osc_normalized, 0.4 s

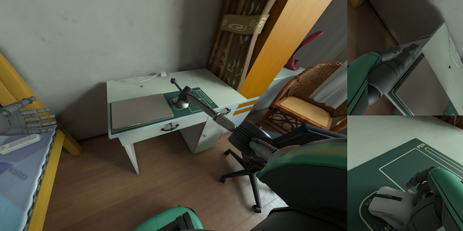R 699 -354 777, 42 16 -89, 41 -91 3, 58, tips 15 -3 124, 15 96 125, 6 44 75, -10 40 66, -21 39 59. L 567 217 986, 41 -88 -25, -60 -47 65, 34, tips 69 -88 87, 32 -133 108, 6 -141 114, -21 -133 109, -46 -112 94. Base. Head -23 37. Camera 144 -34 1274, 63 -31 -71, -39 -92 6

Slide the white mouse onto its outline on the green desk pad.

[-0.005, 0.007, -0.003, 0.015, 0.008, -0.001, -0.04, 0.000, 0.033, -0.001, 0.000, -0.033, 0.000, 0.000, -0.006, -0.010, 0.000, 0.000, 0.000, 0.000, 0.000, 0.000, 0.000, 0.000, 0.000, 0.000, 0.000, 0.000, 0.29, 0.000, 0.000, 0.000, 0.000, 0.000, 0.000, 0.000, 0.000, 0.000, 0.000, 0.000, 0.000, 0.000, 0.000, 0.000, 0.000, 0.000, 0.000, 0.000, 0.000]
